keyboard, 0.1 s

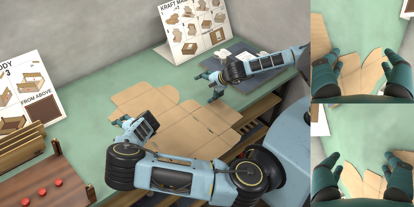R 225 959 1118, -39 78 48, 49 62 -61, 100, tips 19 -58 131, 19 58 131, -19 58 131, -19 -58 131. L -115 958 846, -39 78 49, -49 -62 61, 100, tips 19 58 131, 19 -59 131, -19 -57 131, -19 58 131. Base. Camera 1808, 0 69 73, 100 0 0

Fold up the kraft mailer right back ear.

R> a2 r13 w1 k2 x19 thumb 0 6 0 index 0 -7 0 middle 0 -6 0 ring 0 6 0 L> d4 r13 w1 k1 l1
